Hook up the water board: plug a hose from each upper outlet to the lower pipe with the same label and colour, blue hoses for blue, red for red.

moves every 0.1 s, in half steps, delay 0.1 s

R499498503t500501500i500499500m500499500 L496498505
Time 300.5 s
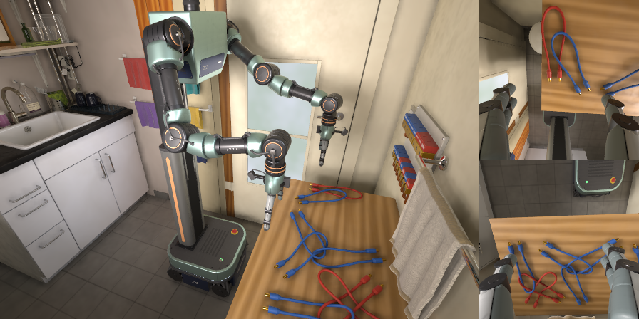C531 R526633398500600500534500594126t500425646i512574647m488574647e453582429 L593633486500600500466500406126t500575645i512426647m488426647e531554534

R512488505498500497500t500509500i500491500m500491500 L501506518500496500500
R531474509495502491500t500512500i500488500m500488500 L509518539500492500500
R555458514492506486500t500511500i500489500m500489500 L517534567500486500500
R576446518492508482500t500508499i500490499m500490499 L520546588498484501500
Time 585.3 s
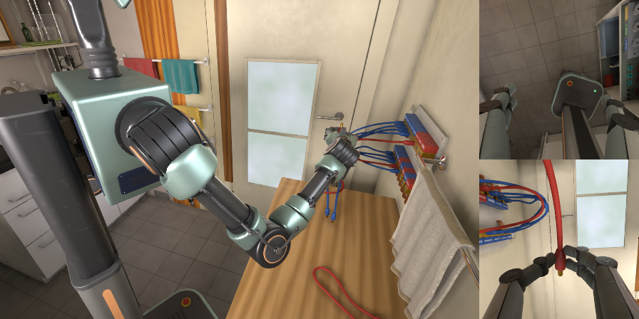C531 R591588449535516592407500536010t500488644i512514646m488515646e515612348 L430680473500600500581500441126t500575645i512426647m488426647e366620425

R492432491
R492434491497502499500
R491434489
R491432489498502501500
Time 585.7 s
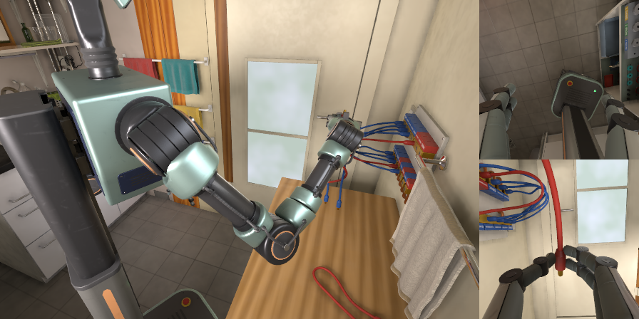C531 R590574447537517592407500537010t500488644i512514646m488515646e521607349 L430680473500600500581500441126t500575645i512426647m488426647e366620425

R491434489497502502500
R491436489
R492440491498500501500
R492446491498502501500
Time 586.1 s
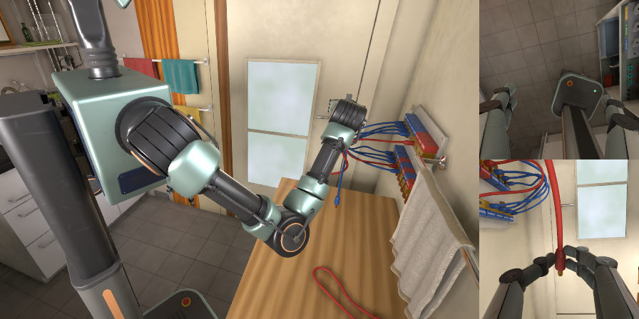C531 R589562445537519591407500538010t500488644i512514646m488515646e525603350 L430680473500600500581500441126t500575645i512426647m488426647e366620425

R493456492
R494466494497500499500
R495480496498500501500
R496492498
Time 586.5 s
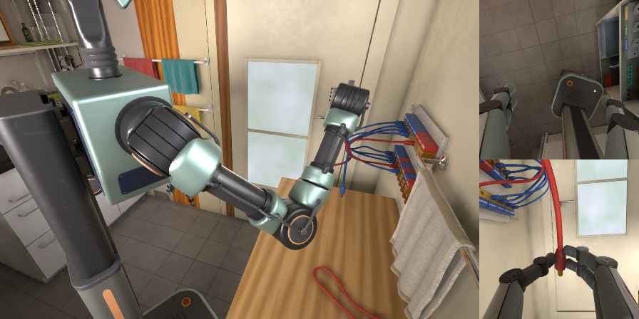C531 R588553444538520590408500539010t500488644i512514646m488515646e529599351 L430680473500600500581500441126t500575645i512426647m488426647e366620425

hold
hold
hold
hold
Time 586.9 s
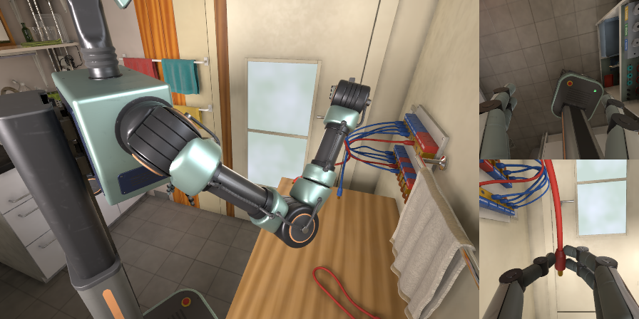C531 R588553443538521590408500539010t500488644i512514646m488515646e529599351 L430680473500600500581500441126t500575645i512426647m488426647e366620425

hold
hold
hold
hold
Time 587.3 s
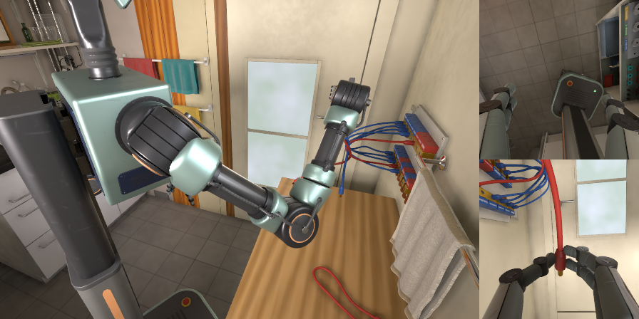C531 R588553443538521590408500539010t500488644i512514646m488515646e529599351 L430680473500600500581500441126t500575645i512426647m488426647e366620425

hold
hold
hold
hold
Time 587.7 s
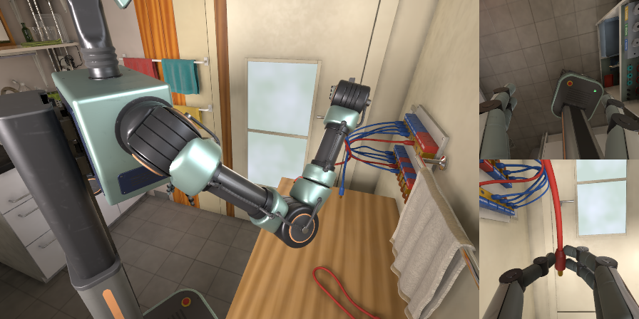C531 R588553443538521590408500539010t500488644i512514646m488515646e529599351 L430680473500600500581500441126t500575645i512426647m488426647e366620425

hold
hold
hold
hold
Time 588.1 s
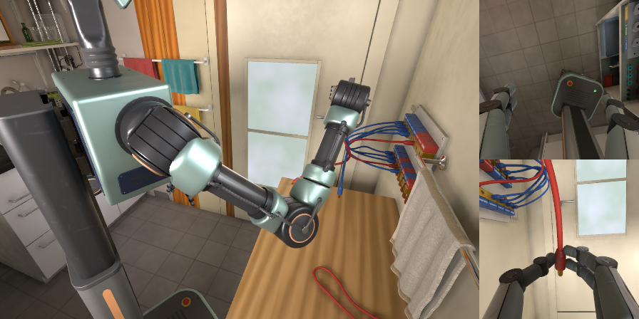C531 R588553443538521590408500539010t500488644i512514646m488515646e529599351 L430680473500600500581500441126t500575645i512426647m488426647e366620425

hold
hold
hold
hold
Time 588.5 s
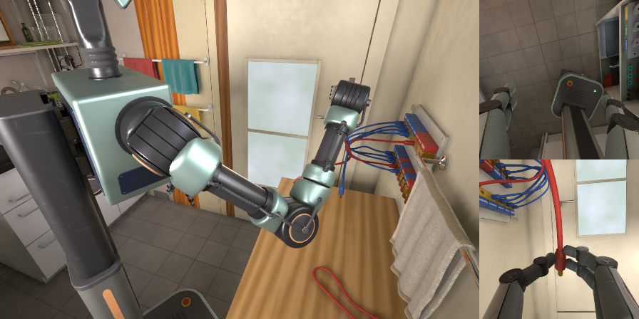C531 R588553443538521590408500539010t500488644i512514646m488515646e529599351 L430680473500600500581500441126t500575645i512426647m488426647e366620425

hold
hold
hold
hold
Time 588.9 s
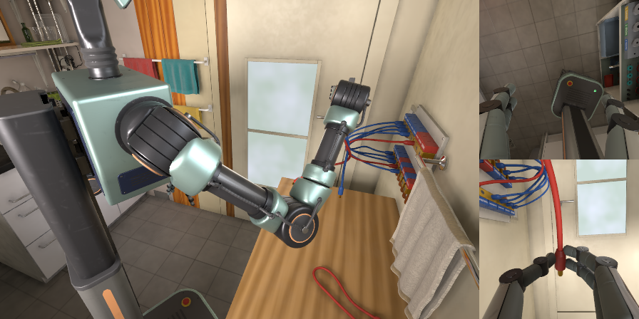C531 R588553443538521590408500539010t500488644i512514646m488515646e529599351 L430680473500600500581500441126t500575645i512426647m488426647e366620425

hold
hold
hold
hold
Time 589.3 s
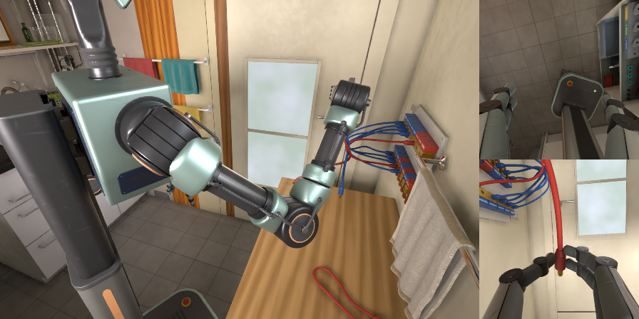C531 R588553443538521590408500539010t500488644i512514646m488515646e529599351 L430680473500600500581500441126t500575645i512426647m488426647e366620425

R497496499
R497496502 B500500499
R495496508500498500500 B500501496
R491498512 B501501494
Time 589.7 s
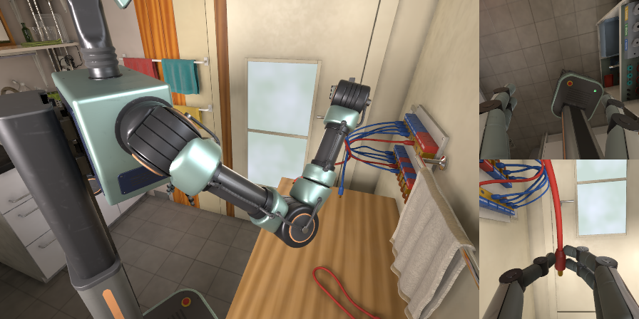C531 R588553443538521590408500539010t500488644i512514646m488515646e529599352 L430680473500600500581500441126t500575645i512426647m488426647e366620425

R490498518500496500500 B501501491
R487498522500494500500 B501501489
R488498526500494500500 B501502487
R484496528499494498500 B501503485
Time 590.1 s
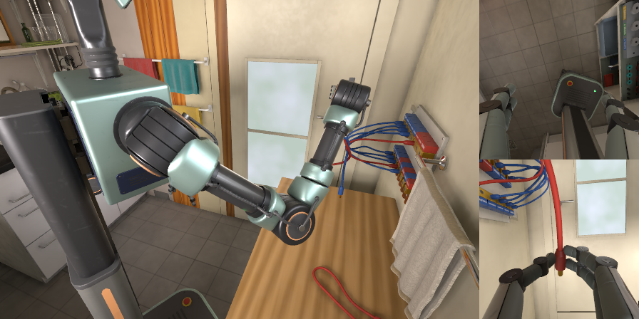C531 R588553444537521590408500538010t500488644i512514646m488515646e527599354 L432680474500600500579500439126t500575645i512426647m488426647e367620427

R483496534500494500500 B501503483
R479496538500492500500 B502503481
R478496541500492500500 B502503479
R481498542500492500500 B502503478
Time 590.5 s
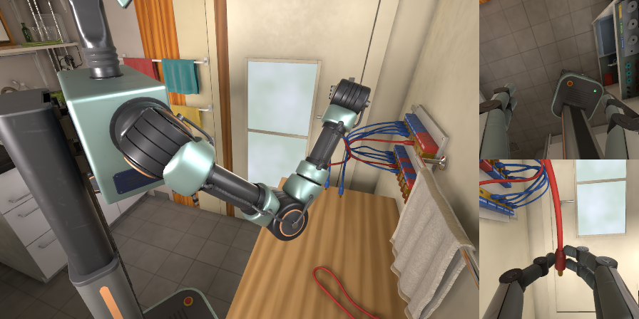C531 R587553444537521590408500538010t500488644i512514646m488515646e523599359 L437680474500600500576500435126t500575645i512426647m488426647e370620432

R480498544500492500500 B502503477
R475496545500490500500 B502503476
R476496547500490500500 B502504476
R476496547500490500500 B502504475
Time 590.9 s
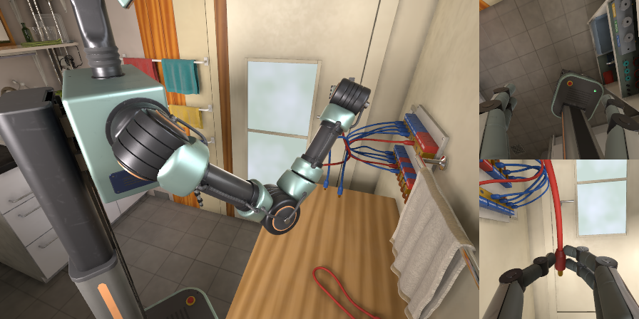C531 R588553444538521590408500539010t500488644i512514646m488515646e520599362 L442680474500600500572500430126t500575645i512426647m488426647e373620435

R476498549500490500500 B502504475
R476498549500490500500 B502503476
R478498546500490500500 B502503476
R479496543500490500500 B502503476
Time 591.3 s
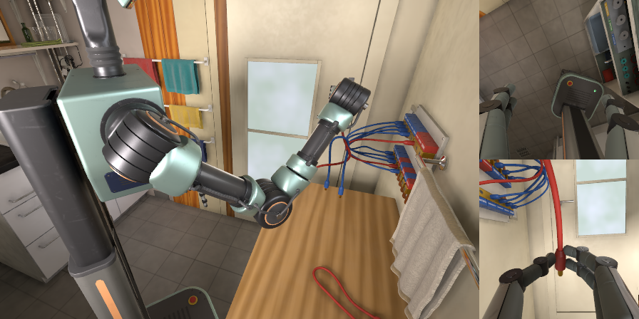C531 R588553444538521590408500538010t500488644i512514646m488515646e516597366 L449680474500600500566500425126t500575645i512426647m488426647e377620441

R481498542500490500500 B502504478
R478496541500492500500 B502504479
R480496540500492500500 B502503480
R480496537500492500500 B502502481
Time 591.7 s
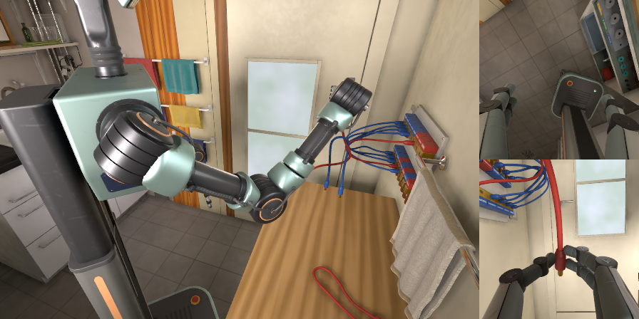C531 R588553444538521590408500538010t500488644i512514646m488515646e514596368 L454680473500600500562500421126t500575645i512426647m488426647e380620444

R483498531500494500500 B502502483
R487498524500494500500 B501502486
R487498522 B501502487
R488496519500496500500 B501502490
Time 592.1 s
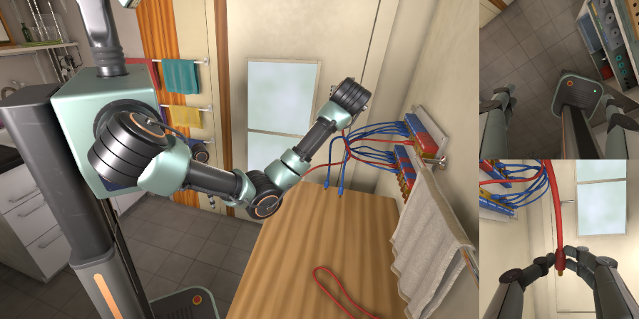C531 R588553444538521590408500539010t500488644i512514646m488515646e511594370 L459680473500600500558500418126t500575645i512426647m488426647e383620447

R489498513 B501501492
R493498509500498500500 B500501495
R497498502 B500500497
R497496499
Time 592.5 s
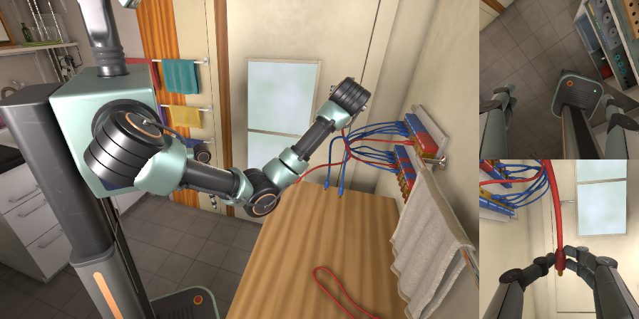C531 R588553444538521590408500539010t500488644i512514646m488515646e510594370 L461680472500600500556500417126t500575645i512426647m488426647e385620449

hold
hold
hold
hold
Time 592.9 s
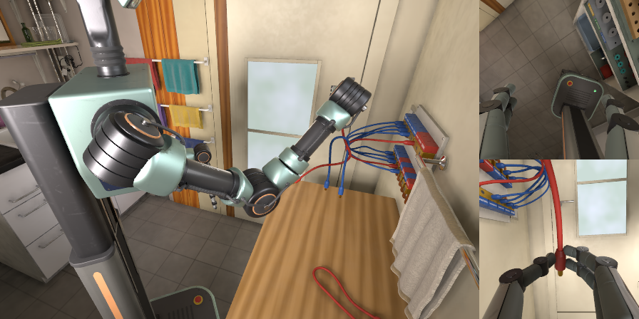C531 R588553444538521590408500539010t500488644i512514646m488515646e510594370 L461680472500600500555500417126t500575645i512426647m488426647e385620449

hold
hold
hold
hold
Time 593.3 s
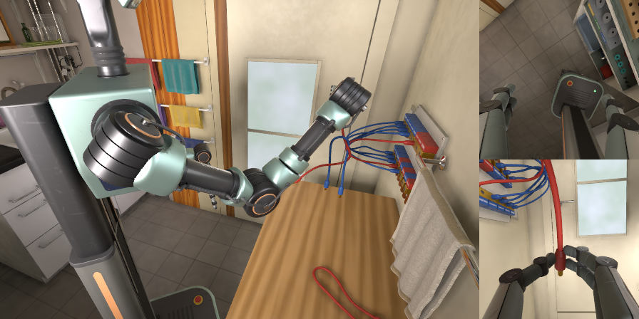C531 R588553444538521590408500539010t500488644i512514646m488515646e510594370 L461680472500600500555500417126t500575645i512426647m488426647e385620449

R496498498500498500500 L507474500500504496500t500497500i500503500m500503500
R495498499 L520448502499508491500t500489500i500511500m500511500
R492496498500494500500 L548432506496520481500t500488500i500512500m500512500
R490496499500492500500 L572432508494532471500t500490500i500511500m500511500
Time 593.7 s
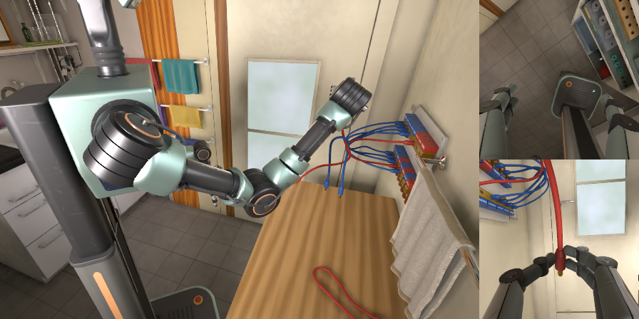C531 R588553444537521590408500538010t500488644i512514646m488515646e510594370 L463675472503600500553498415124t500571646i512430647m488430647e385620450

R490498499500490500500 L591438509493542460500t500492500i500511500m500511500
R488498500500488500500 L597444507492546456500t500494500i500511500m500511500
R486496499500486500500 L602448507492548456500t500494500i500511500m500511500
R485496498500484500500 L600450508494546455500t500494500i500511500m500511500
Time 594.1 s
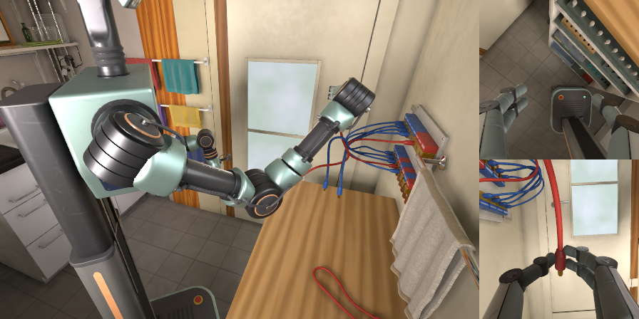C531 R586553444531521593405500532010t500488644i512514646m488515646e512593369 L481662474527596491526484405097t500559646i512445647m488445647e389621463

R485498498500484500500 L603452509492544451500t500493500i500511500m500511500
R485498498500484500500 L604452510491544450500t500492500i500511500m500511500
R483496499500484500500 L601452510490540448500t500492500i500512500m500512500
R485496498500484500500 L598452509492536447500t500491500i500512500m500512500
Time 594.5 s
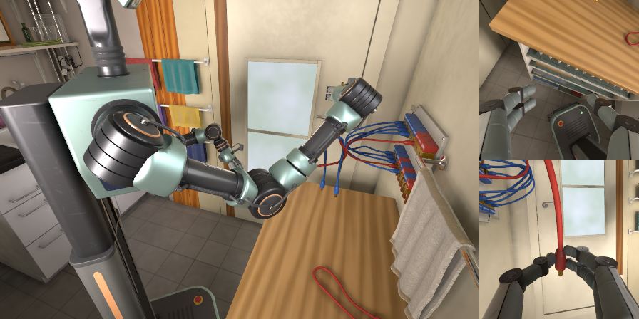C531 R583553444520521596402500521010t500488644i512514646m488515646e514592367 L504652475551582473487476404076t500551646i512458647m488458647e397619478

R485496498500486500500 L597452503492536444500t500491500i500512500m500512500
R486496497502488499500 L593452496493536446500t500491500i500505500m500505500
R488498495500488500500 L591452488495534445500t500489500i500504500m500504500
R491498496500490500500 L589454482497532444500t500488500
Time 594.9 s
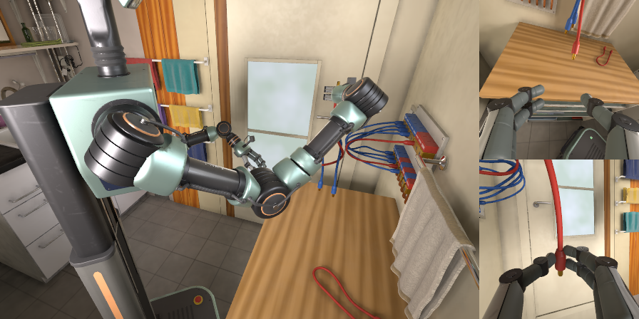C531 R580552444510521597401500510010t500488644i512514646m488515646e516590365 L526641475568554451451483414052t500539646i512470647m488470647e412620482

R492496498500492500500 L587466470497524453500t500496499i500506499m500506499
L579482457499516468500t500486496i500513497m500513497
R495498496500498500500 L560498453501510483500t500497500i500501500m500501500
L543504458i500497501m500497501
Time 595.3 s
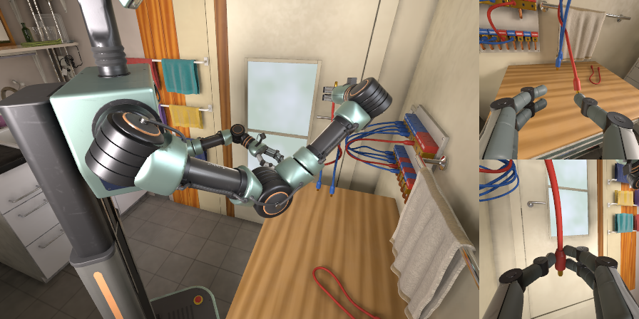C531 R579552444505521598400500506010t500488644i512514646m488515646e516589365 L542635470572533439436497423037t500530645i512476646m488476646e425621477

L520504474501502497500
hold
R496496500
hold
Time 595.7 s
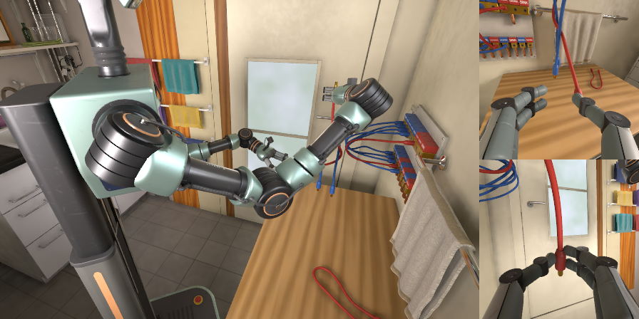C531 R578553444505521598400500505010t500488644i512514646m488515646e516589365 L549636464572531437434500425038t500528646i512474647m488474647e432621472

hold
hold
hold
R498496497
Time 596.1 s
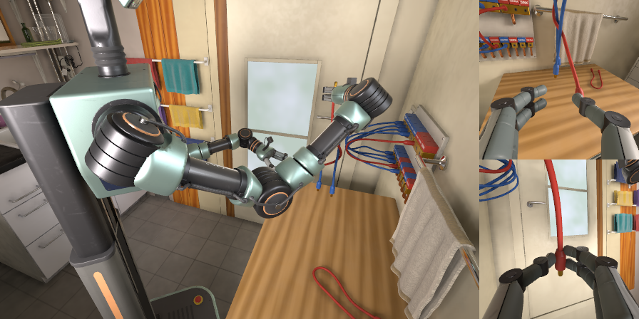C531 R578552444505521598400500505010t500488644i512514646m488515646e516589365 L548636464572531437434500425038t500529646i512473647m488473647e432621472

hold
hold
hold
R498498497
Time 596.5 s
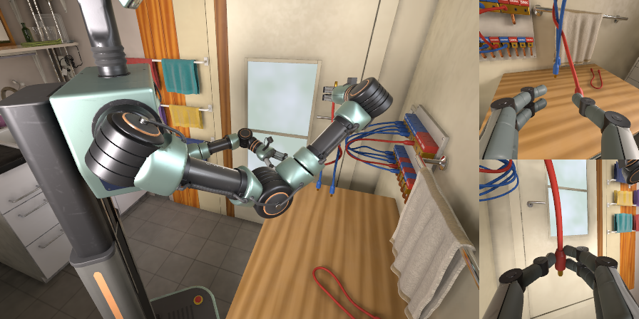C531 R578552444505521598400500505010t500488644i512514646m488515646e516589365 L548636464572531437434500425038t500529646i512473647m488473647e432621472

hold
hold
hold
hold
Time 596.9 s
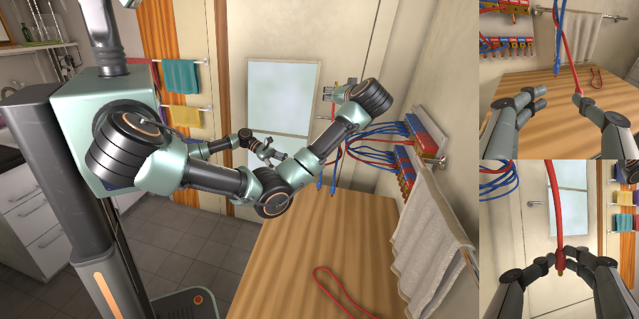C531 R579552444505521598400500505010t500488644i512514646m488515646e516589365 L548636464572531437434500425038t500529646i512473647m488473647e432621472

hold
hold
R495498499500498500500 L501498497
R493496500500496500500 L505496497500502500500
R491496501500494500500 L510496494500506500500
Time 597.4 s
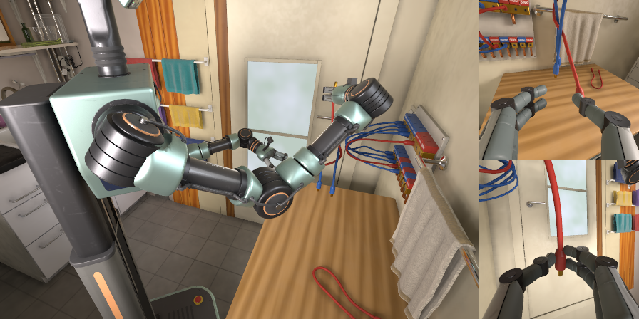C531 R578552444504521598400500504010t500488644i512514646m488515646e517589365 L549636464571531437434500425038t500529646i512473647m488473647e432621472

R489496502500492500500 L514496492502510499500
R485498502500490500500 L517496490501512497500
R482496501500488500500 L521496488501512497500
R482496501500486500500 L522496487501514497500
